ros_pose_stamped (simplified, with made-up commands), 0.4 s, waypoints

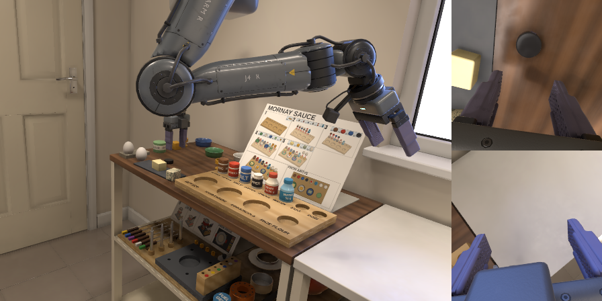R 372 -262 294, 61 -4 -79, 5 -100 8, 94. L -28 431 81, 0 0 -100, 81 59 0, 57. Base. Camera -137 -888 453, 22 94 -27, 98 -20 9
right_pose: {position: {x: 0.3724, y: -0.2621, z: 0.2943}, orientation: {x: 0.945, y: 0.038, z: 0.322, w: 0.032}}
right_gripper: {position: 0.0940}
left_pose: {position: {x: -0.0278, y: 0.4314, z: 0.0813}, orientation: {x: 0.452, y: 0.892, z: 0.000, w: 0.002}}
left_gripper: {position: 0.0569}
base: {forward: 0.0000, left: 0.0000, turn_left: 0.000}

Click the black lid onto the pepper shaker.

right_pose: {position: {x: 0.3725, y: -0.2624, z: 0.2944}, orientation: {x: 0.945, y: 0.038, z: 0.322, w: 0.032}}
left_pose: {position: {x: -0.0502, y: 0.4559, z: 0.0638}, orientation: {x: 0.451, y: 0.892, z: 0.000, w: 0.002}}
base: {forward: 0.0000, left: -0.0001, turn_left: 0.000}
